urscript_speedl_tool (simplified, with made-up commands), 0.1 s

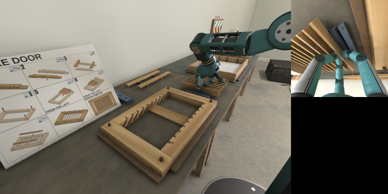R 279 314 680, -4 93 36, -99 -9 13, 2, tips 0 -7 151, 12 7 152, -6 3 152. Base. Camera 357, -1 48 88, 100 2 0

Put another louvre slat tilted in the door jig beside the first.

speedl(in_tool([0.013, 0.056, -0.098, -0.11, 0.13, 0.06]), a=5)
rq_move(252)
set_thumb([0.000, 0.000, 0.000])
set_index([0.000, 0.000, 0.000])
set_middle([0.000, 0.000, 0.000])
set_base([0.000, 0.000, 0.00])
